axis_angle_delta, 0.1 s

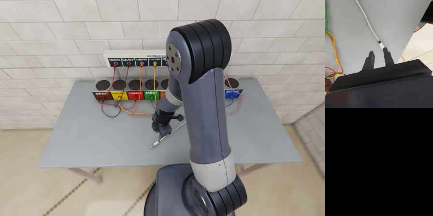R 339 171 871, -7 14 -99, -89 -46 0, 28. Base. Head 0 55. Camera 13 154 1571, 57 0 -82, 0 -100 0

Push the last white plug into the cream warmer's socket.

position: -1.3 1.3 -2.7; rotation: 0.05 0.01 1.00 8.0
base: 0.0 0.0 0.0
